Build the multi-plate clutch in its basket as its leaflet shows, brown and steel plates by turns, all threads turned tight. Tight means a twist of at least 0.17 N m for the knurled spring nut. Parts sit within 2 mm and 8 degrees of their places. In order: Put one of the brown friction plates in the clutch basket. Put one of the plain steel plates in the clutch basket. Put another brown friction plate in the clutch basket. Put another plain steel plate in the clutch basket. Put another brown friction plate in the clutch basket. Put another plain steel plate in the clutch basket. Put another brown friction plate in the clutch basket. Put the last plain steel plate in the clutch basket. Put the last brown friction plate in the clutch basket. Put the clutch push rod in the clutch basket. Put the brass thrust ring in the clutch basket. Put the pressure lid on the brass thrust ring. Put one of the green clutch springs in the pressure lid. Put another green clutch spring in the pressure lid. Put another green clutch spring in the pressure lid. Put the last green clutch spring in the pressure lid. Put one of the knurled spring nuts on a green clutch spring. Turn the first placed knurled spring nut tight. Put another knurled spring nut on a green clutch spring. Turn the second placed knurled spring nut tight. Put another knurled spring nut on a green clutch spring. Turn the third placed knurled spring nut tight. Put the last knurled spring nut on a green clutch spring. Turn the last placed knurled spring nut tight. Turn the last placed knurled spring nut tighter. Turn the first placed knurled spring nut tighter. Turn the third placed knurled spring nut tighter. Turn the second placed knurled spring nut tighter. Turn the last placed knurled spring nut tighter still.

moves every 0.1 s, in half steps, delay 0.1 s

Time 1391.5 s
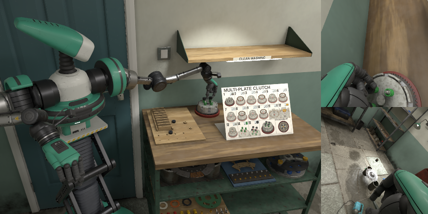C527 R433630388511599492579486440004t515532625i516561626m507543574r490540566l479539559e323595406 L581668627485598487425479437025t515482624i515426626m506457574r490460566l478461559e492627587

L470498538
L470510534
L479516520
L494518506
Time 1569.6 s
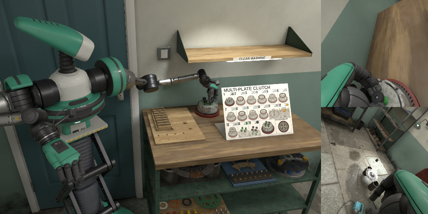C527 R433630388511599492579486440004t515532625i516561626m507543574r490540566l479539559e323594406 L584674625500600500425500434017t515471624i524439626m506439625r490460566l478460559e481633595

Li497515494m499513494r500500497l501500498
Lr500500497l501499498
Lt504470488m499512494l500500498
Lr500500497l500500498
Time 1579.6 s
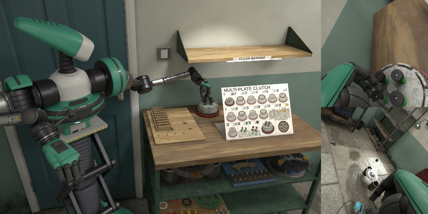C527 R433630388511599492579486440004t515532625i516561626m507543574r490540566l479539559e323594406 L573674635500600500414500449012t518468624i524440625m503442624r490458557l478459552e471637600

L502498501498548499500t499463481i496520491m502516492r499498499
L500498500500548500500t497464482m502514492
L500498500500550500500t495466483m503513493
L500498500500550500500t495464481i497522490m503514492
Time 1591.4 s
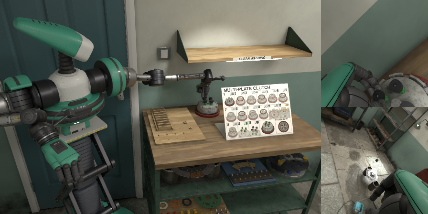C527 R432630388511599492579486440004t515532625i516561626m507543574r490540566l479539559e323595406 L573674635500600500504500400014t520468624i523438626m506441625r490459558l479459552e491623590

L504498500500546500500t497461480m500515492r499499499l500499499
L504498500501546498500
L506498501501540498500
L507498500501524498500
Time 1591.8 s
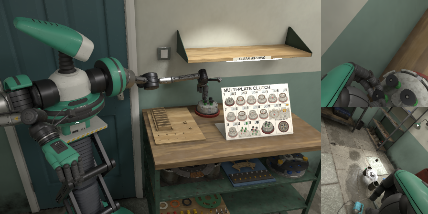C527 R432630388511599492579486440004t515532625i516561626m507543574r490540566l479539559e323594406 L573674635499600500476500403012t521468624i527440626m506441624r490458556l478458551e483630596

hold
Lt495461480i493521491r500499499
hold
L507498500500508500500
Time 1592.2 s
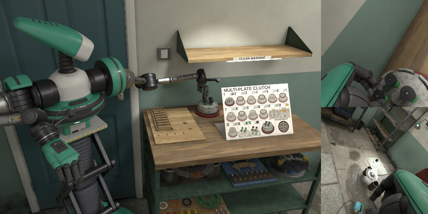C527 R432630388511599492579486440004t515532625i516561626m507543574r490540566l479539559e323594406 L573674635500600500467500406012t520468624i526440626m506441625r490457556l478458551e480632597

L504498500500524500500
L502498501498538499500
L503498499498546499500t494461480
L504498500501540498500
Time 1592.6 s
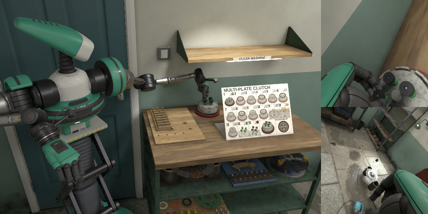C527 R432630388511599492579486440004t515532625i516561626m507543574r490540566l479539559e323594406 L573674635500600500451499413012t522468624i525439626m506442624r490457556l478458551e477633598

L505496499501524498500t490462480i495524489m499513493
hold
hold
Lt488462480i504529488
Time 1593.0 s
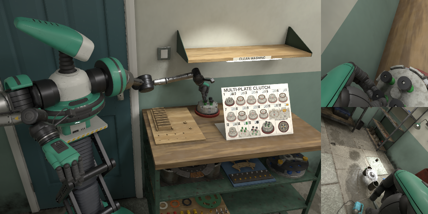C527 R433630388511599492579486440004t515532625i516561626m507543574r490540566l479539559e323594406 L573674635500600500439500420012t523467624i515436626m504444624r490457556l478458551e474635599

Lt494475490i505522492m501507496
Lt498496499i499503499m500501499
Lt500501500i493498500m500499500
Lt499501500i494498500m500498500
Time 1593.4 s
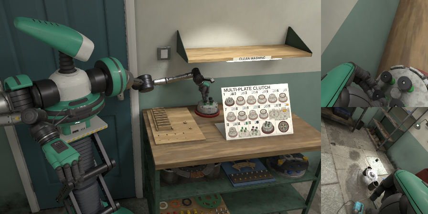C527 R432630388511599492579486440004t515532625i516561626m507543574r490540566l479539559e323594406 L573674635500600500439500421013t524468624i519436626m503444624r490457556l478458551e474635599

Lt499502500i497498500m500498500
Lt499502500i499498500m500497500
Lt495504500i502497499m501492500r500501502l500501501
Lt493503500i504499499m502491501r500502506l501502505
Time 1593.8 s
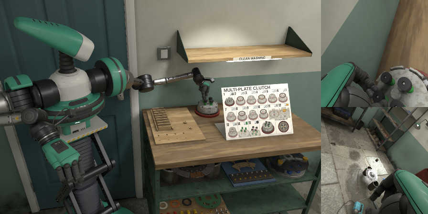C527 R433630388511599492579486440004t515532625i516561626m507543574r490540566l479539559e323594406 L573674635500600500439500421020t524471624i515433626m503440624r490457556l478458551e474635599

Lt493502500i505500499r500501504l500502504
Lt496500500i505501500m501498501r500501503l501502504
Li504501500m501500500r500502504l501502503
Lm501501500
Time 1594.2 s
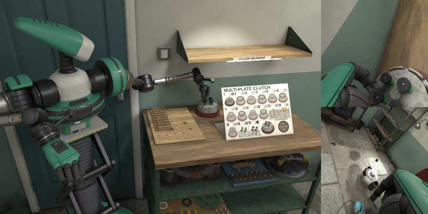C527 R433630388511599492579486440004t515532625i516561626m507543574r490540566l479539559e323594406 L574674635500600500439500421026t516474624i522433625m505433625r490459561l479461556e474635599

Lt499500500r500500502l500500502
Li501500500r500500502
hold
L500498500r500499502l500499501
L500490500r500499501
L498480499
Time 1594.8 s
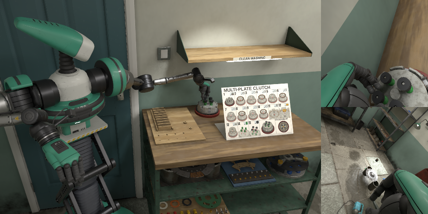C527 R433630388511599492579486440004t515532625i516561626m507543574r490540566l479539559e323594406 L574674635500600500439500421025t515474624i524433625m506433625r490460566l478461559e474635599

L499476497500496500500
L501478491500486500500
L502482480500466500500
L501488471500448500500e532480489
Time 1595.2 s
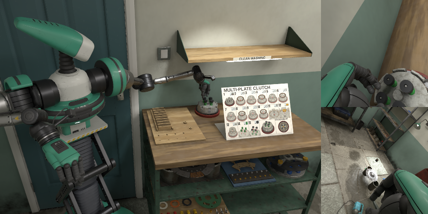C527 R433630388511599492579486440004t515532625i516561626m507543574r490540566l479539559e323594406 L573670634500600500442500418025t515474624i524433625m506433625r490460566l478461559e475634599

L502494466500438500500
L502498466502438501500
L501502471500444500500
L500506477500456500500
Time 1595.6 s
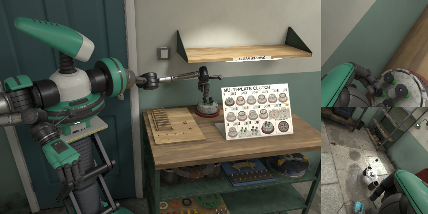C527 R433630388511599492579486440004t515532625i516561626m507543574r490540566l479539559e323595406 L574668628500600500479500402025t515474624i524433625m506433625r490460566l478461559e483630596

L498512487499474502500
L499516495499490502500
L501518498
L501516498500504500500
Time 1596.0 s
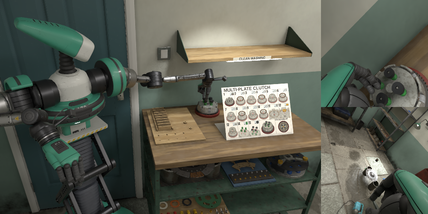C527 R433630388511599492579486440004t515532625i516561626m507543574r490540566l479539559e323595406 L574671625500600500501500400025t515474624i524433625m506433625r490460566l478461559e488627592

L500512500
L500508500500504500500
L500504500
hold
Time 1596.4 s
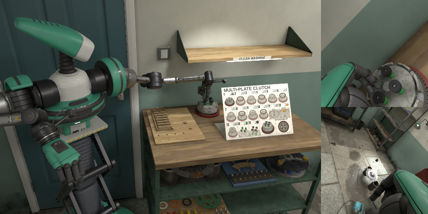C527 R433630388511599492579486440004t515532625i516561626m507543574r490540566l479539559e323595406 L574673624500600500499500400025t515474624i524433625m506434625r490460566l478461559e488628592

hold
Lt500497500i500504500m500503500
Lt500495500i500505500m500504500
Li500505500m500504500
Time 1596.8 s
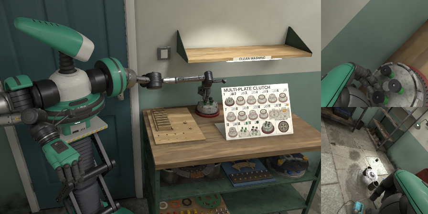C527 R433630388511599492579486440004t515532625i516561626m507543574r490540566l479539559e323595406 L574673624500600500498500400022t515472624i524435625m506435625r490460566l478461559e488628592

Lt500501500i500505500m500504500
Lt500498500i500502500m500501500
Lt501483495i498508497m500506497r500500498l501500499
Lt503470488i497513494m500511494r500500497l501500497
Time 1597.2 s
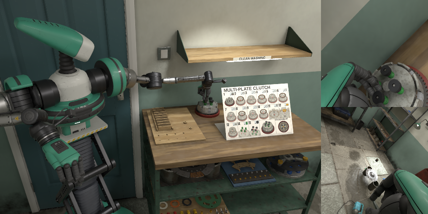C527 R433630388511599492579486440004t515532625i516561626m507543574r490540566l479539559e323595406 L574673625500600500499500400019t515472625i524438626m506438625r490460566l478461559e488628592

Lt505463483i497517493m499515492r500500497
Lt505465484r500500497l501500497
L499498502500502500500t506466485i497518493m499515493r500500497
L499498502500504500500r500500497l500500498
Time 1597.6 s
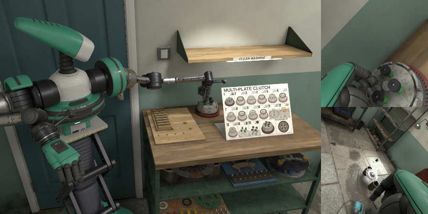C527 R433630388511599492579486440004t515532625i516561626m507543574r490540566l479539559e323595406 L574674624500600500498500400015t514469624i524438625m505439624r490460562l479461556e487628592

L499500502500504500500r500500497l500500498
L500500500500506500500
L500500500500512500500r500499497l500499498
L500500500500522500500
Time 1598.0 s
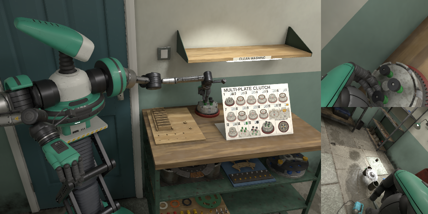C527 R433630388511599492579486440004t515532625i516561626m507543574r490540566l479539559e323595406 L574674624500600500494500400015t515469624i523438625m505440624r490460559l479461553e487629593

L500500500500542500500
L500500500500558500500m501513494r499499499l500499499e452522529
L499500502498564499500
L502500501498566499500t502466484i498520492r500499499l500499499
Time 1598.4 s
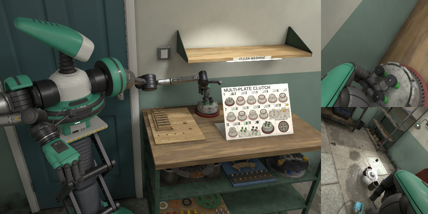C527 R432630388511599492579486440004t515532625i516561626m507543574r490540566l479539559e323595406 L573674624500600501463500407015t517469624i523438625m505440624r490459557l478459552e480633597

L502500501500566500500
L501500498500566500500
L501500498500566500500
L500500500497566501500
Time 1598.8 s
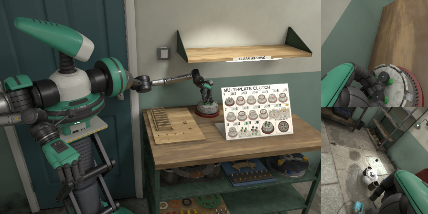C527 R433630388511599492579486440004t515532625i516561626m507543574r490540566l479539559e323595406 L574674624500600500424500435015t515469624i525439625m506440625r490458556l478459551e471637601

L500500500499566502500e487494511
L501500498500566500500
L501500498500566500500
L501500498500558500500
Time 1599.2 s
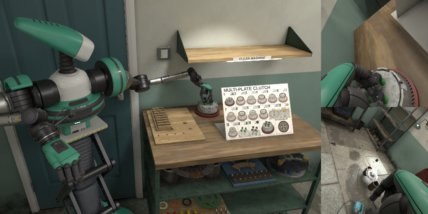C527 R433630388511599492579486440004t515532625i516561626m507543574r490540566l479539559e323595406 L574674624500600500403500477015t515469624i525439625m506439625r490458556l478459551e468636603

L501500498500534500500
hold
hold
Lt504469487i496517493m499513494r500499499
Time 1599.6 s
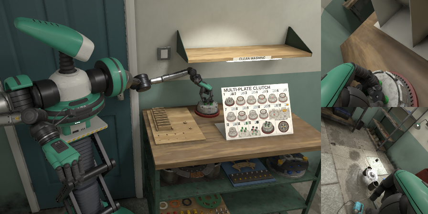C527 R432630388511599492579486440004t515532625i516561626m507543574r490540566l479539559e323595406 L574674624501600500400501498015t515469624i525439625m506440625r490458556l478459551e469635602

L500500500499500502500t501485496i498508498m500506498
Lt500501500i500499500m501500500r500501500
L500498500i500499500m501499500r500501501
L498494499500498500500t500501500i500498500m500498500
L498488499500492500500t500501500i500498500m500498500
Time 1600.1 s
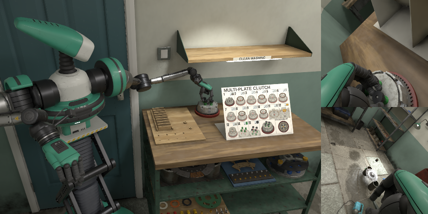C527 R433630388511599492579486440004t515532625i516561626m507543574r490540566l479539559e323595406 L574673624500600500400500498019t515472624i525437625m506438625r490458556l478459551e470635602

L500486500500474500500t500502500i500497500m500497500
L500488500502452501500t500502499
L500494500502430501500t500501500i499498500m500498500r500501502l500500503
L500498500501420498500r500501506l500501503
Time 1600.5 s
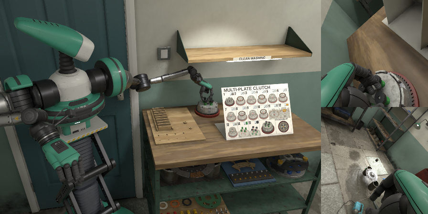C527 R432630388511599492579486440004t515532625i516561626m507543574r490540566l479539559e323595406 L574671624500600500402500480024t514473624i525434626m506435625r490458557l478459551e468635603

L501502498501418498500m500499500l501502506e515494495
L501506498500428500500l500501503
L502510501500458500500r500500502l500500503
L500514500500490500500r500500502l500500502
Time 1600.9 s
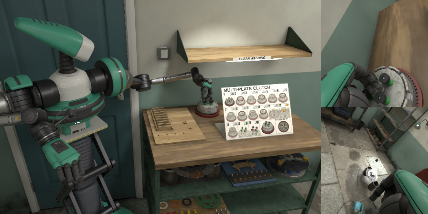C527 R433630388511599492579486440004t515532625i516561626m507543574r490540566l479539559e323594406 L574672624500600500428500431025t514474624i524433626m506434625r490459562l478460556e471635602

L499510502
Lr500500502
Li499500500l500500501
hold
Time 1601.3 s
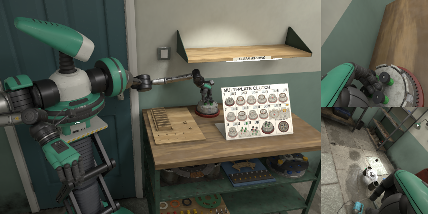C527 R433630388511599492579486440004t515532625i516561626m507543574r490540566l479539559e323594406 L574674624500600500431500428025t514474624i524433626m506434625r490459564l478460558e471635601

Lt501497500i500503500m500502500l501501501
Lt501495500i500505500m500505500
Lt500495500i500506500
L500500500t501500500i500506500m500505500
Lt500501500i500501500m500505500
